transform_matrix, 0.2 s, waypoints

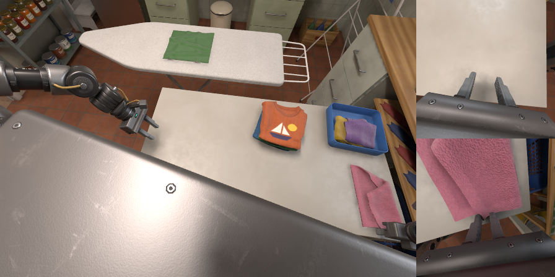R 316 -580 795, 1 -7 -100, 16 -98 7, 19. L 348 355 889, 7 -50 -86, -99 -15 0, 43. Base. Camera 107 24 1528, 41 16 -90, 36 -93 0
right matrix: 0.987 0.159 0.013 0.316 0.160 -0.985 -0.069 -0.580 0.002 0.071 -0.998 0.795; gripper: 0.019
left matrix: 0.131 -0.989 0.073 0.348 -0.854 -0.150 -0.497 0.355 0.503 0.002 -0.864 0.889; gripper: 0.043
base: 0.000 0.000 0.000

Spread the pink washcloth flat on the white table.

right matrix: 0.987 0.160 0.014 0.314 0.160 -0.985 -0.065 -0.582 0.004 0.066 -0.998 0.792; gripper: 0.016
left matrix: 0.131 -0.989 0.073 0.348 -0.855 -0.150 -0.497 0.354 0.502 0.003 -0.865 0.889
